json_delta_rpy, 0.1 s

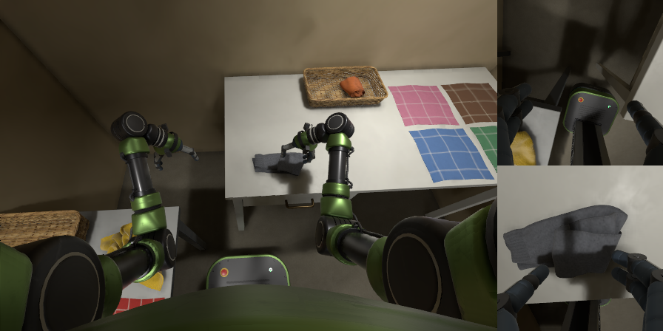R 540 -215 884, 2 16 -99, -15 -98 -16, 76, tips 0 -47 145, 12 46 147, -12 46 147. L 507 238 948, 0 0 -100, 17 -98 0, 116, tips 0 67 145, 12 -66 147, -12 -66 147. Base. Head -3 62. Camera 98 -3 1663, 47 -2 -88, -5 -100 0

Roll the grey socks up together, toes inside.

{"right": {"position": {"x": -1.4, "y": -4.2, "z": -5.3}, "rotation": {"roll": 0.1, "pitch": -0.2, "yaw": -2.4}, "grip": 0.61}}
